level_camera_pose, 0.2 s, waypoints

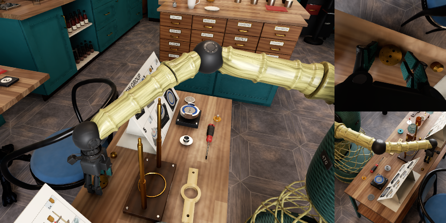R -222 701 459, 0 100 0, 23 0 97, 71. Camera 718, 2 63 78, 100 -3 0
R445675365500600500523500597071

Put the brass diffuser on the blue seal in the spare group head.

R444675365500600500522500597046
